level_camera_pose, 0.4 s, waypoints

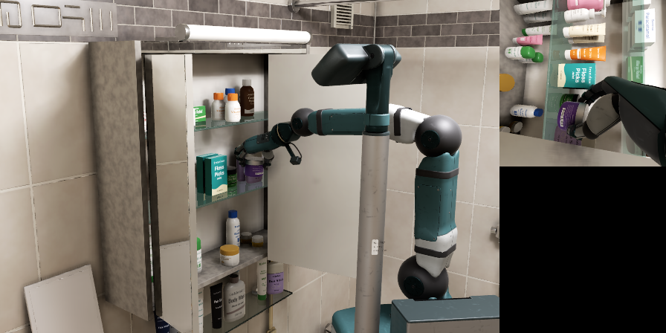R 12 313 1515, -10 71 70, -99 -15 2, 51, tips 14 14 124, 21 77 125, 4 81 126. Camera 623, 0 21 98, 100 0 0
R503578629490571570401485502051t500500500i500500500m500500500

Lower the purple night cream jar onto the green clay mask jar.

R498574637491570571401484503036t501511499i500496500m500493499
